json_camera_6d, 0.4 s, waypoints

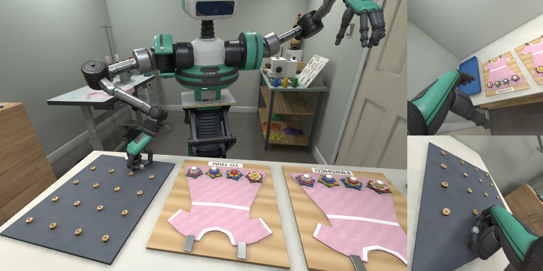R -237 127 783, 2 90 44, -78 29 -55, 5, tips 18 32 106, 18 61 108, 7 44 69, -10 40 62, -21 39 56. L 463 -293 639, 3 89 45, -13 -44 89, 96, tips 15 12 123, 21 -106 124, 4 -106 125, -13 -107 122, -28 -104 102. Base. Camera 1264, -3 -89 -45
{"right": {"position": [-0.237, 0.127, 0.783], "rotation": [0.623, 0.335, -0.707, -0.782, 0.291, -0.551], "gripper": 0.005, "thumb": [0.018, 0.032, 0.106], "index": [0.018, 0.061, 0.108], "middle": [0.007, 0.044, 0.069], "ring": [-0.010, 0.040, 0.062], "little": [-0.021, 0.039, 0.056]}, "left": {"position": [0.463, -0.293, 0.639], "rotation": [-0.991, 0.086, -0.099, -0.127, -0.444, 0.887], "gripper": 0.096, "thumb": [0.015, 0.012, 0.123], "index": [0.021, -0.106, 0.124], "middle": [0.004, -0.106, 0.125], "ring": [-0.013, -0.107, 0.122], "little": [-0.028, -0.104, 0.102]}, "base": [0.000, 0.000, 0.000]}

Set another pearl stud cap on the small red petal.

{"right": {"position": [-0.237, 0.113, 0.775], "rotation": [0.623, 0.335, -0.707, -0.782, 0.291, -0.551], "gripper": 0.000, "thumb": [0.018, 0.036, 0.105], "index": [0.019, 0.057, 0.106], "middle": [0.007, 0.044, 0.065], "ring": [-0.010, 0.040, 0.059], "little": [-0.021, 0.041, 0.053]}, "left": {"position": [0.463, -0.293, 0.638], "rotation": [-0.991, 0.087, -0.100, -0.128, -0.446, 0.886], "gripper": 0.096, "thumb": [0.015, 0.012, 0.123], "index": [0.021, -0.106, 0.124], "middle": [0.004, -0.106, 0.125], "ring": [-0.013, -0.107, 0.122], "little": [-0.028, -0.104, 0.102]}, "base": [0.000, 0.000, 0.000]}
